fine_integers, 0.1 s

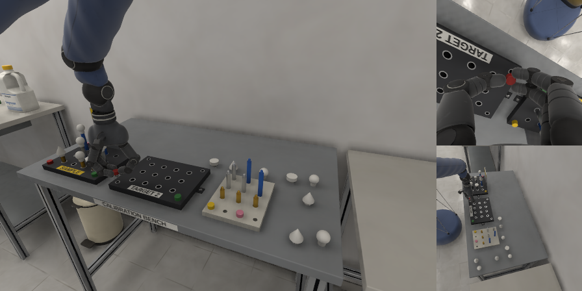R 530 -237 56, -1 4 -100, -44 90 4, 9, tips 0 -17 158, 15 13 160, -15 15 160. Base. Camera 102 -799 462, 81 38 -45, 42 -91 -2
52974,-23655,5610,7053,-30606,-581,898,0,-1731,15794,1517,1347,15975,-1517,1487,16010,0,0,0

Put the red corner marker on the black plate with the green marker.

52930,-23566,4657,6707,-30743,-723,0,0,-1489,15677,1517,1225,15885,-1517,1300,15895,3,18,6
